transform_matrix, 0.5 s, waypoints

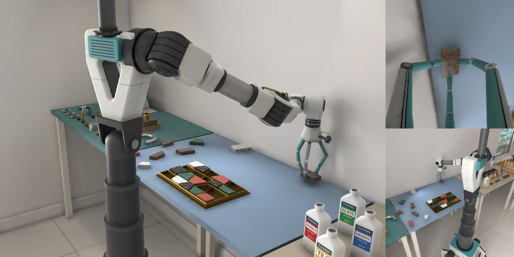R 661 -408 39, 0 0 -100, -65 76 0, 50, tips 0 -30 199, 29 17 199, -26 15 199. Base. Camera -891 -990 752, 75 58 -31, 61 -79 0
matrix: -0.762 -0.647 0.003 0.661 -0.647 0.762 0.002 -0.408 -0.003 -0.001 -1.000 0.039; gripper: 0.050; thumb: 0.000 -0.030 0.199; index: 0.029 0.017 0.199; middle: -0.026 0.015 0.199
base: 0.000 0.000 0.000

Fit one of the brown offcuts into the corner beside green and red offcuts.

matrix: -0.750 -0.662 0.005 0.574 -0.662 0.750 -0.001 -0.343 -0.003 -0.004 -1.000 0.071; gripper: 0.035; thumb: 0.000 -0.018 0.196; index: 0.013 0.005 0.194; middle: -0.013 0.007 0.195
